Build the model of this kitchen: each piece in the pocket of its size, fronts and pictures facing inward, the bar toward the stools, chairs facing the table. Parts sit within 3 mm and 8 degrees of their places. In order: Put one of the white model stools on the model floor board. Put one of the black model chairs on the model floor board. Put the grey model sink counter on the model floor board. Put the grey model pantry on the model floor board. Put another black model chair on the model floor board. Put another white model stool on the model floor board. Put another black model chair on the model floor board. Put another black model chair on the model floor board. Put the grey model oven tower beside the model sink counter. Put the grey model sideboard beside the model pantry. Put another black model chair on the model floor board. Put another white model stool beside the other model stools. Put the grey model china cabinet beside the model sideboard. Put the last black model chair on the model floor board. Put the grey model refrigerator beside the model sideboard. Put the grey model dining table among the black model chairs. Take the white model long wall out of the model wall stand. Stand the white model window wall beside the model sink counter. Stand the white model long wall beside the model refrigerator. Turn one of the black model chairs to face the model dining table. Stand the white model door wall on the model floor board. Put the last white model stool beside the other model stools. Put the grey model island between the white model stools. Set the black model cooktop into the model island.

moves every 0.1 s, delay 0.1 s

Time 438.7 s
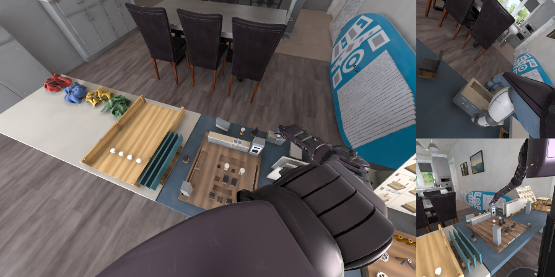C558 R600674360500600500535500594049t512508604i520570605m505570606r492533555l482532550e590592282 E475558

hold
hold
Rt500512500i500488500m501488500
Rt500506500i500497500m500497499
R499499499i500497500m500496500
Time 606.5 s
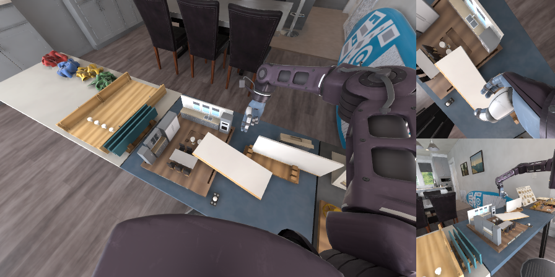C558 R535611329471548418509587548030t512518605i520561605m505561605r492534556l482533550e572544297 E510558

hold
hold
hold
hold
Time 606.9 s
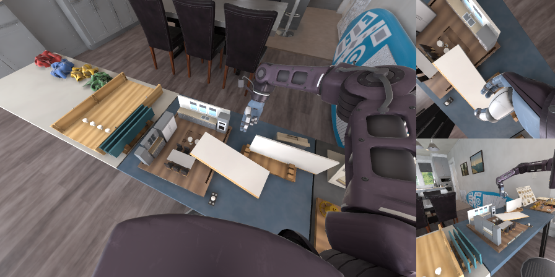C558 R536611329471549417510587548030t512518605i520561605m505561605r492534556l482533550e575544297 E510558

hold
hold
hold
R499502499
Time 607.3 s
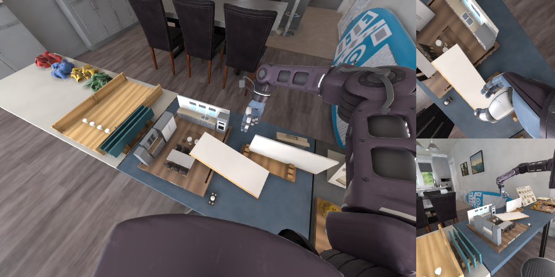C558 R536611329471549418509587548030t512518605i520561605m505561605r492534556l482533550e574544297 E510558

R500510499e500510500
R500518499e500519500
R499522499e500523500
R498520500e500522500
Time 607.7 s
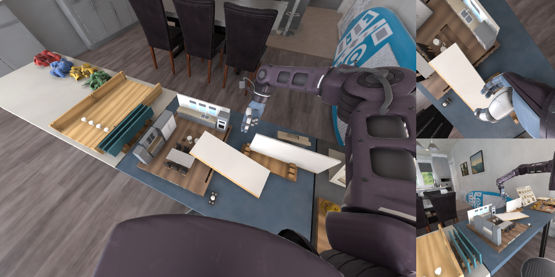C558 R536612329471549417509587548030t512518605i520561605m505561605r492534556l482533550e574545297 E510558

R498516499e500518500
R499508499
hold
hold
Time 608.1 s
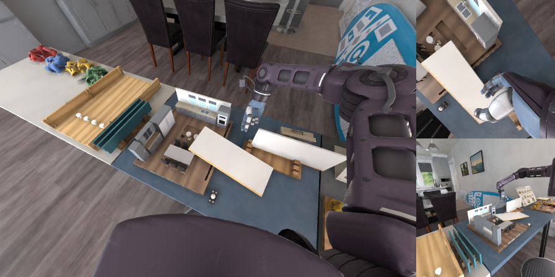C558 R536610329471549417509587548030t512518605i520561605m505561605r492534556l482533550e574544297 E510558

hold
hold
R499509500
R499519500e496510502
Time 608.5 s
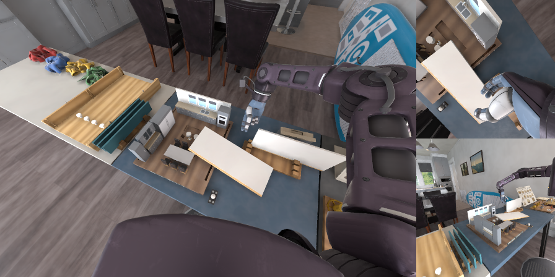C558 R536611329471549418509587548030t512518605i520561605m505561605r492534556l482533550e574544297 E510558

R498534500e492519505
R498545499e490529505
R499542499e490528504
R500532499
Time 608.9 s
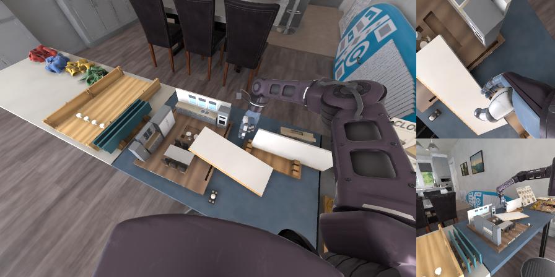C558 R536627329471548417509587548030t512518605i520561605m505561605r492534556l482533550e571552299 E510558

R499517499
hold
hold
hold
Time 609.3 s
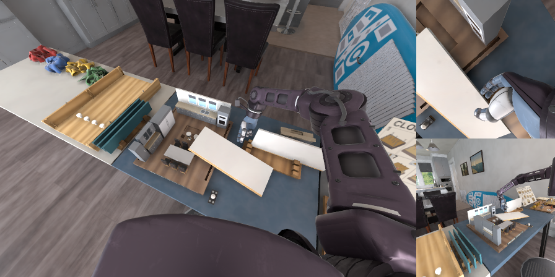C558 R536633329471548417509587548030t512518605i520561605m505561605r492534556l482533550e569558299 E510558

R499501500
R499503500
R499507499
R499510498501499500500
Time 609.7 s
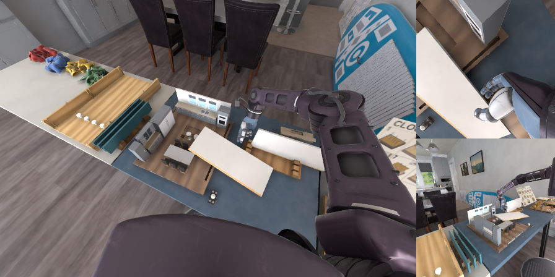C558 R536634329471549417509587548030t512518605i520561605m505561605r492534556l482533550e569559299 E510558

R499512499
R499514499
R498515498
R497514497
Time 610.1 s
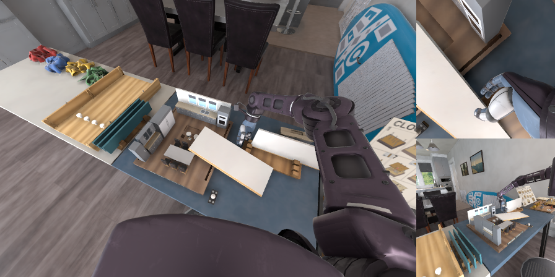C558 R536640329472549418509587549030t512518605i520561605m505561605r492534556l482533550e567563299 E510558

R495511493
R493507490
R493503489
R493501489
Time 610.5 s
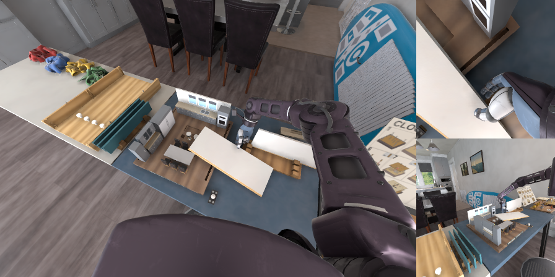C558 R534644326472549418509587549030t512518605i520561605m505561605r492534556l482533550e567565299 E510558

R494500492
R496500495
hold
hold
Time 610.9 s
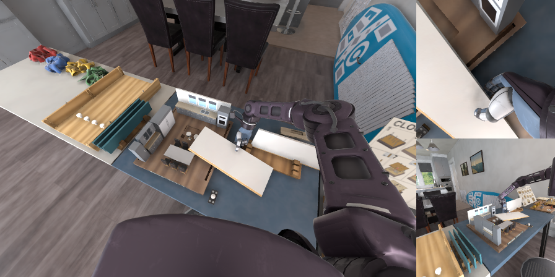C558 R532645323472549418509587549030t512518605i520561605m505561605r492534556l482533550e569564298 E510558

hold
Rt500506500i500495500m500495500
hold
Rt500506500i500495500m500494500
Rt500505500i500495500m500494500
Rt500505500i500495500m500494500
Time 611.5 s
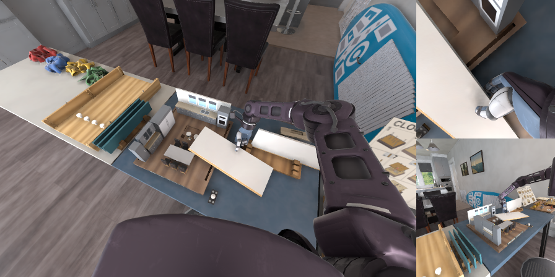C558 R532644323472549418509587549020t512523605i520556605m505556606r492534556l482533550e569564298 E510558

Rt500505500i500494500m500494500
Rt500505500i500494500m500495500
Rt501510497i499495499m500495498r500500499
Rt503521491i498491496m499491495r500500497l500500498
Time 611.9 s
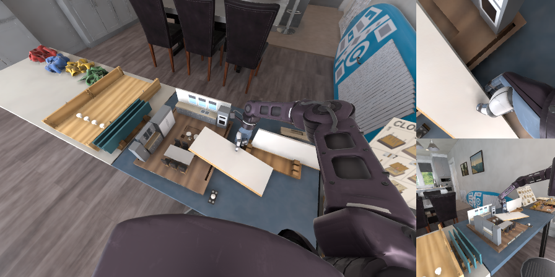C558 R532644323472549418509587549008t512528605i520549606m505549606r492534556l482533550e569564298 E510558

Rt503525488i498490495m499489493
Rt503521490i499492496m499490494
Rt504524488i499490495m500488493r500500498l500500498
Rt504527486i498488494m500486492r500500498
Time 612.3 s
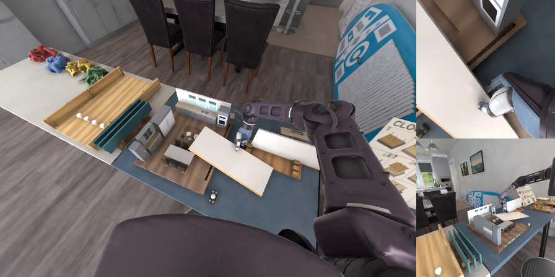C558 R532644323472549418509587549003t512531604i519547604m505548605r492534553l482533548e569564298 E510558

Rt505528485m499485492r500500498l501500498
Rt504528485m497486492r500500498l501501498
Rt504526487i498489495m496487493r500500498
R499499500501500500500t504525487r500500498l500500498
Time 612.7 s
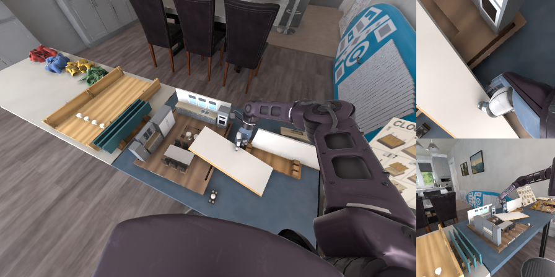C558 R532644323472549418509587549003t513532603i519547604m507548605r492534551l483534546e569564298 E510558

R500497499502500499500t504524488i498490496m499487493r500501498l500500498e502492501
R500494498503501498500
R499490497503501498500t505525487i498489495l500501499
R499488496504501497500
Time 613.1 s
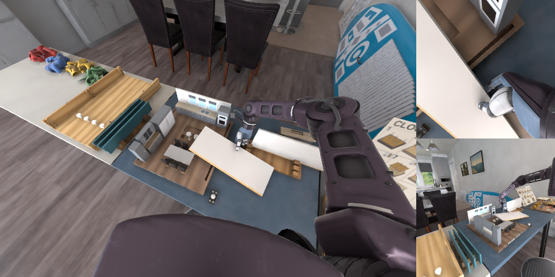C558 R532643323472551419510586551003t512532603i519547604m504548605r492535548l482534543e570562298 E510558

R499486494505501497500t504523489r499501499e514486495
R499483493506501496500e517486493
R499482493507501496500e517486492
R499481492507502496500t502523489i497489495m500490494r500501499e515482493
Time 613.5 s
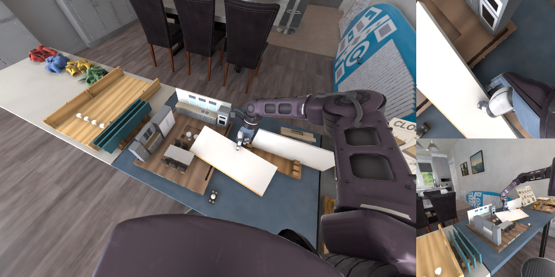C558 R532638321473558423515581556002t513532603i521547604m505547604r491535547l482535543e575555296 E510558

R498482491507502496500e511480494
R498483490506502496500i497490496m500491496e511483493
R497483489507502497500e512486492
R497485488507504498500t502525488m499491496e514489490
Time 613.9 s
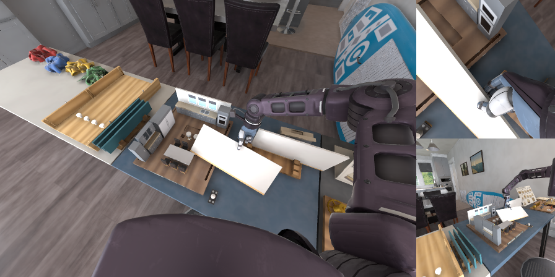C558 R532631318475567431521574564002t514531604i520547604m505546603r492536547l482535543e581548294 E510558

R497486488507505499500i498489495e513489490
R497487489508506500500
R496489490509506500500t501523488m499492496
R496491490509505499500
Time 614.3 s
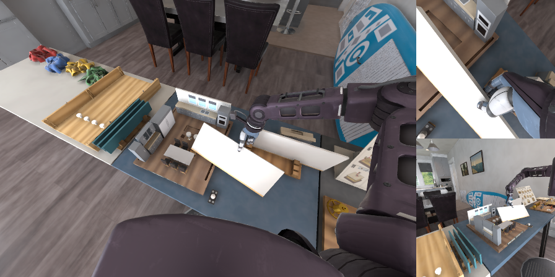C558 R531625314472576441527565571002t514531604i519547604m505546603r492536547l482535543e586543289 E510558

R496492491509504499500
R497493491509504499500t501525488
R497493490509505499500t502526487m500491496e508501493
R496493489509505498500t502527486i498488495e510507493
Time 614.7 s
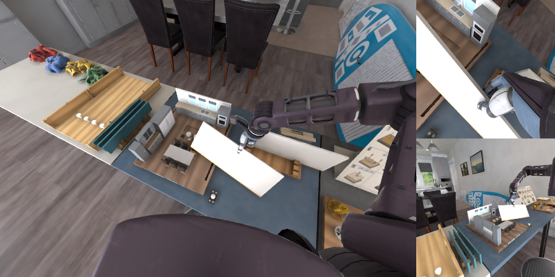C558 R530622311469583454533555577002t513531604i519547604m504546603r492536547l482535543e589539287 E510558

R495494489509504498500e505506496
R495494490509504499500e503502497
R494494489510504499500t501526487i498489495m500492496e503502498
R494495489510504499500e501503500
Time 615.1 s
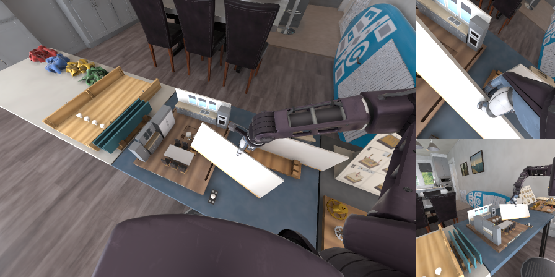C558 R529620307469590468539543581002t513531604i520547604m505546603r492536547l482535543e592541285 E510558

R494494490509503498500t501524488m500493497e497502503
R495492491508503497500e492495506
R495488494507502495500t500523489i498490496e485485510
R496484497506502493500e481478511
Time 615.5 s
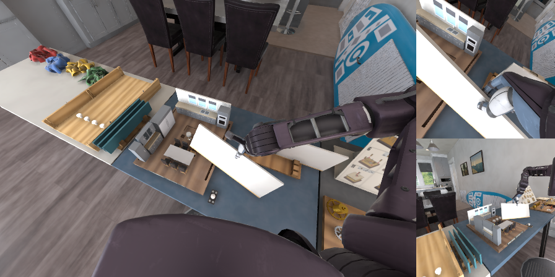C558 R527618303470594483545530584002t513531604i520547604m506546603r492536547l482535543e590541286 E510558

R497482501505502492500i498491496m499493497e478471510
R499482503504501492500t501522490e476468507
R500483505504501492500e475467505
R501484507504502492500t502521491i498493497e475469503
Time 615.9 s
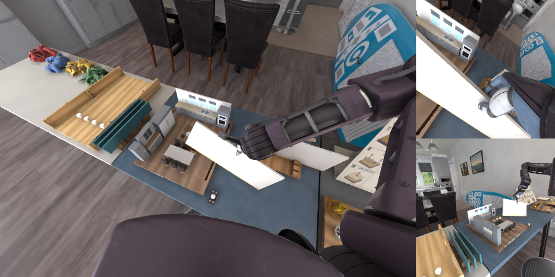C558 R526611304480598491549518585002t511532603i520546604m506548604r492536547l482535543e581529290 E510558

R502485509504502492500e475470501
R502486511504501492500t503521491e475472499
R502488511504501492500e476476499
R502490509504501493500e480481499
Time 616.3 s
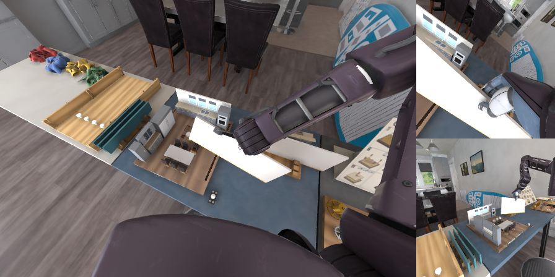C558 R528605308492600497553507585003t511532604i520546604m506548604r492536547l482535543e571517291 E510558

R502492508503501495500e485487498
R502494506502501496500
R501495505502501496500
R500497503502500497500
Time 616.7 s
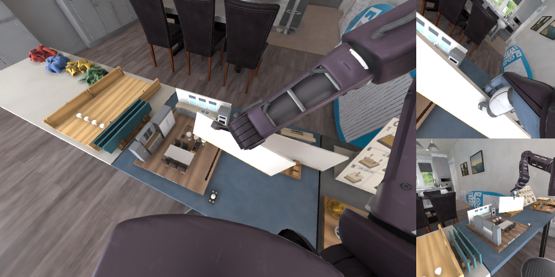C558 R530602312500600502554499584003t511532604i520546604m506548604r492536547l482535543e564511290 E510558

hold
R499499500
hold
hold
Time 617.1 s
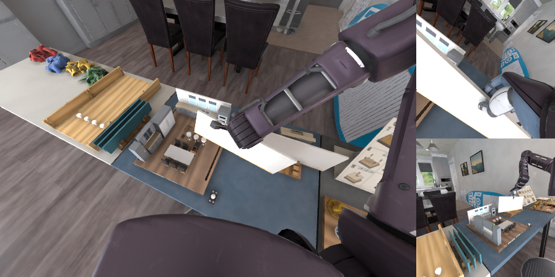C558 R530601313502600503554496584003t511532604i520546604m506548604r492536547l482535543e563510291 E510558

R499499499
B496501496
Rt504520491 B485505484
B471510467
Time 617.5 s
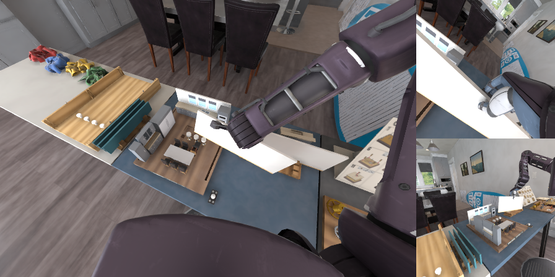C558 R530601312502600503554496584003t511532604i520546604m506548604r492536547l482535543e563510290 E510558

B459515453
B451518445
Rt503523490i498489496m499489496 B449519444
B453518448
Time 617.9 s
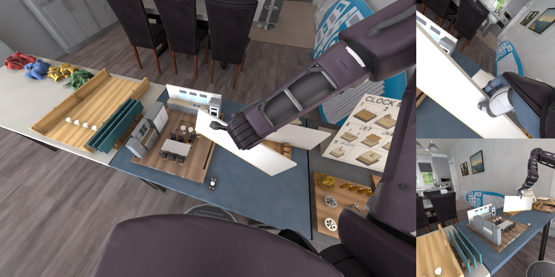C558 R530601312502600504554496584003t512532604i520547604m506548604r492536547l482535543e562510291 E510558

B463514458
Rt503521491i497491496m499491496 B477508474
Rt502517493i497493497m499494497
Rt502513495i498495498m499495498
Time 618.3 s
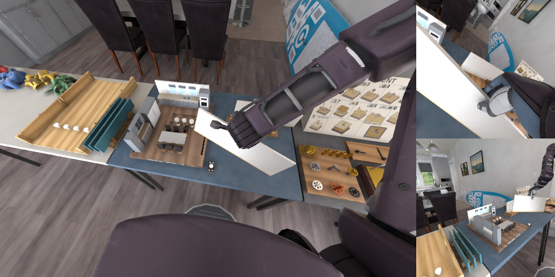C558 R530601313502600504554495584003t512531604i520546605m505547605r492536547l482535543e564511293 E510558

Rt501512496i499495498m500496498
Rt501511496
hold
Rt501513495
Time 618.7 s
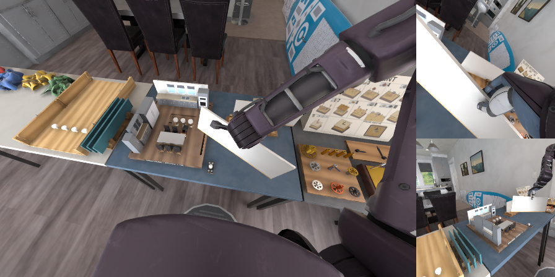C558 R530601312502600503554496584004t513531604i519547605m505547605r492536547l482535543e563510290 E510558

Rt501514495i499494498m499495498
Rt501516494i499493497m499494497
hold
Rt501516494i499492497m500493497
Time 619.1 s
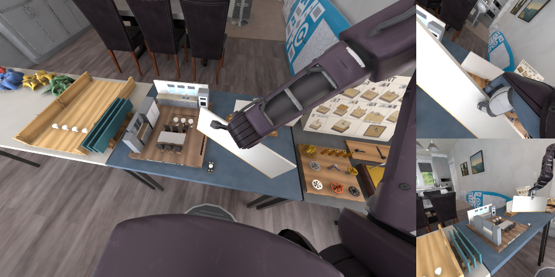C558 R530601313502600503554496584003t513531604i520547605m505547605r492536547l482535543e563510291 E510558

Rt502518493i498492497
R499499500
R501500502
R503500505500499499500t501516494i499492497
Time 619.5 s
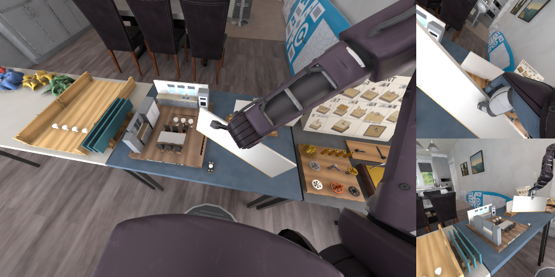C558 R530601313502600503554496584003t513531604i519547605m505547605r492536547l482535543e563510291 E510558

R505501507500498498500
R507502511500497498500t501515494m500494497
R509503513500496498500t501514495i499493498m500494498
R511504516501495497500t501513495i499494498m499495498
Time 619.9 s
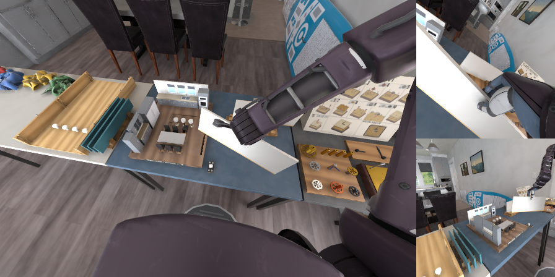C558 R533602316504600503552495585003t512531604i520547605m505547605r492536547l482535543e565511290 E510558

R512506517501495497500t501512496m499495498
R512506518500495497500t500510496i499496498m499496498
R512507518500495497500t500509497
R512508518501494497500e514513500
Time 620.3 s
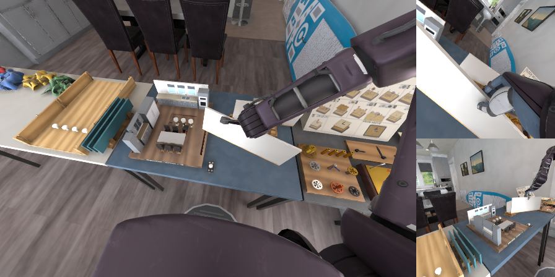C558 R538605324508600504545493589004t512531604i520547605m505547605r492536547l482535543e569514290 E510558

R511509518501494496500t501511496i499495498e517519501
R511509517501494496500t501515494i499493497m500494497e517521501
R511510517501494496500t501516494m500493497e517521500
R511512516500494496500t501517493i498492497e515522500
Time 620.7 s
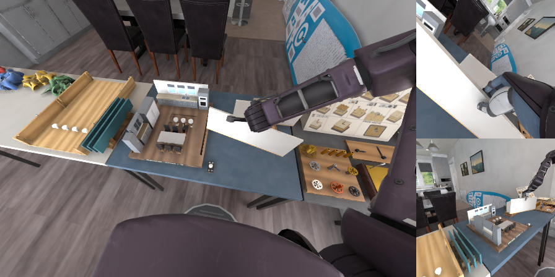C558 R544609331513599505537490592004t512531604i520547605m505547605r492536547l482535543e575521290 E510558

R510514515500493496500e514523500
R508514512501494497500e514523499
R506515510501496498500m499492496e510522500
R504514507501497498500e508521500
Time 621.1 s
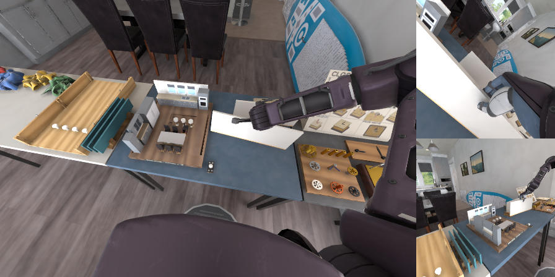C558 R548615338518598506528489595003t512531604i519547605m505547605r492536547l482535543e581530290 E510558

R502512504e506517500
R501508501e505513499
R500504500e506511498
R499502499
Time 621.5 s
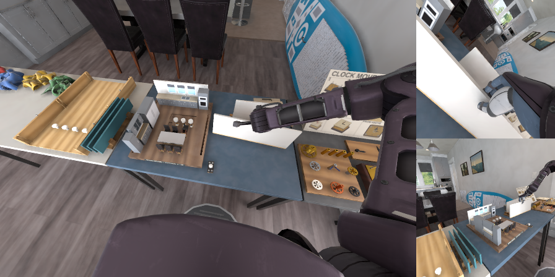C558 R550620341519598508525488596003t512531604i519547605m505547605r492536547l482535543e583538291 E510558

hold
hold
hold
R499500499501501499500
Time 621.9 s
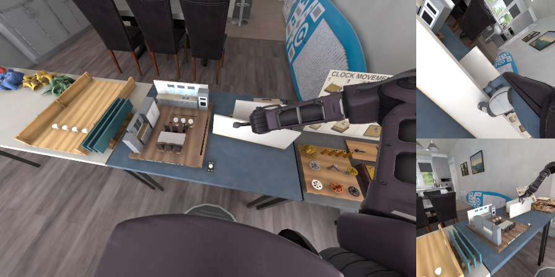C558 R550622341519598508525488596003t512531604i519547605m505547605r492536547l482535543e584540290 E510558

R498501499502502499500
R498503499502502498500
R498505499
R498506499
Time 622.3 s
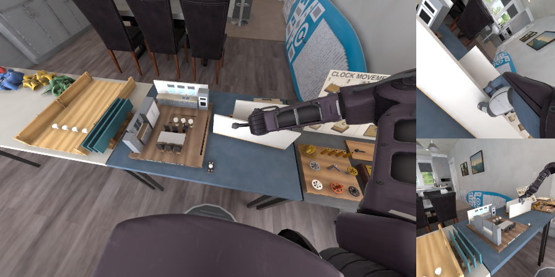C558 R550623341521597509527485595003t512531604i519547605m505547605r492536547l482535543e583541291 E510558

R499505499500500499500
hold
R499500499
hold
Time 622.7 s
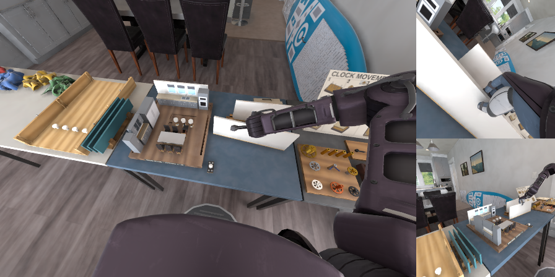C558 R550625340522597509527485595003t512531604i519547605m505547605r492536547l482535543e583543292 E510558

hold
hold
hold
hold
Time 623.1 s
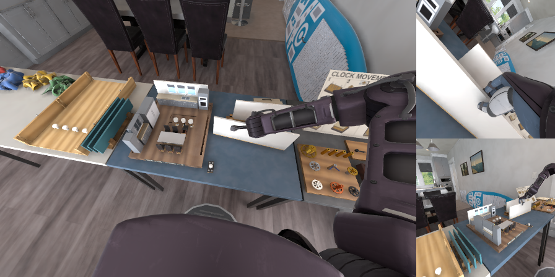C558 R550625340522597509527485595003t512531604i519547605m505547605r492536547l482535543e583543292 E510558

R499499499t501509497i500496498m500496498
Rt499500500i500499500m500499500
Rt500498500i500502500m500502500
Rt500496500i500504500m500504500
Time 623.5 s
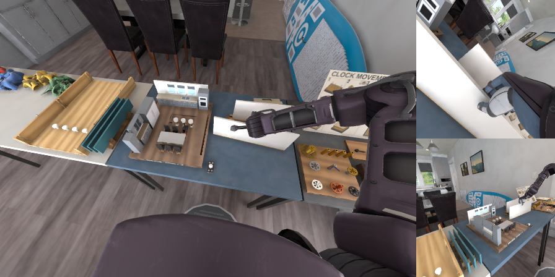C558 R550625340522597509527485595004t512530604i519547605m505548605r492536547l482535543e583543292 E510558

Rt500495500i500507500m500507500r500500501l500500501
Rt501495500r500497503l501498502
Rr500499504l500498504
Rr500497504l500499503
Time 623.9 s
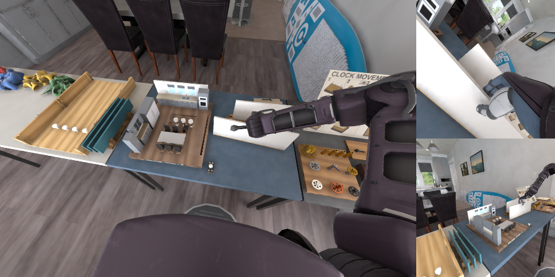C558 R550625340522597509527485595016t512525604i519553605m505554605r492535548l482534544e583543292 E510558

Rr500500505l500500502
Rl500501503
hold
Ri501500500r500500502l500500501
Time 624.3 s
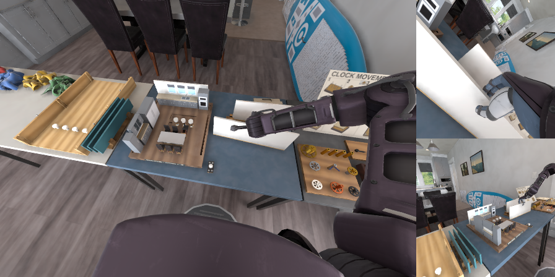C558 R550625340522597509527485595018t513524604i519555605m505555606r492534554l482533547e583543292 E510558

Rl500500501
hold
R499500499
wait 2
R499499498l501499500
hold
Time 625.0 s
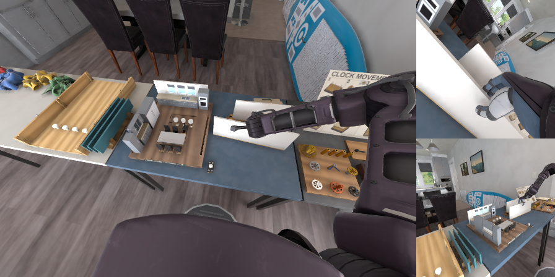C558 R550625340522597509527485595018t513524604i520555605m505555606r492534556l482534549e583543292 E510558

Rl500499501
Rl500500501
hold
hold
hold
R498500499
hold
hold
R499499499
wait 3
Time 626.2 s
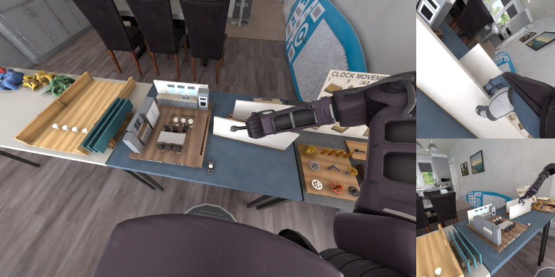C558 R550625340522597509527485595018t513524604i520555605m505555606r492534556l482533550e583543292 E510558

hold
R499499498
hold
hold
R498500499
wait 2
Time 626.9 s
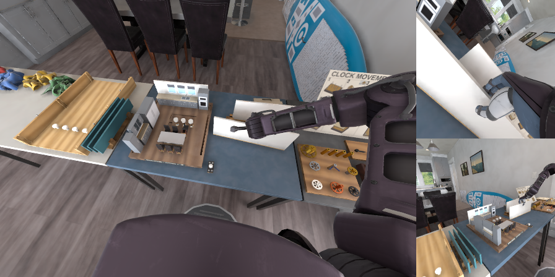C558 R550625340522597509527485595018t513524604i520555605m505555606r492534556l482533550e583543292 E510558

hold
R500499500
R500498502
R500494502
R500490502
R499484501
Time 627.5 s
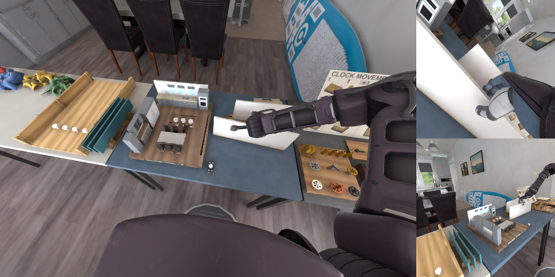C558 R550624340522597509527485595018t513524604i520555605m505555606r492534556l482533550e583543292 E510558

R499480500
R499486499e501487497
R499494499e500494499
Re500499500
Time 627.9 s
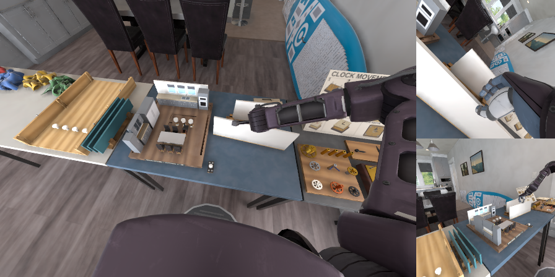C558 R550618341522597509527485595018t513524604i520555605m505555606r492534556l482533550e584538291 E510558

hold
hold
hold
R499495500
R499490500
